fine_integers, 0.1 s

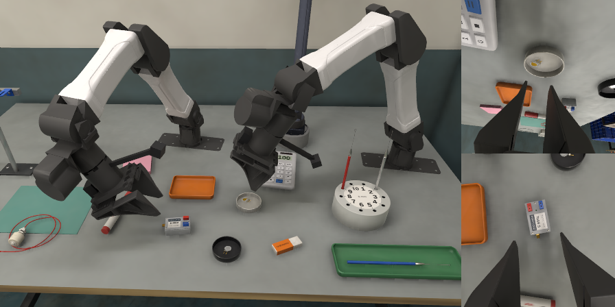R 422 -261 82, -11 46 -88, 96 27 2, 54. L 297 -69 63, 4 -47 -88, 100 7 0, 28. Camera 939 4 589, -81 -17 -57, -19 98 -1
42154,-26126,8222,-16463,-21783,-4362,5424,29746,-6874,6327,18641,20083,-4682,2773

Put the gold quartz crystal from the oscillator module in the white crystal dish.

42153,-26119,8194,-16462,-21782,-4361,5424,29839,-6233,8181,18572,20048,-4691,2773
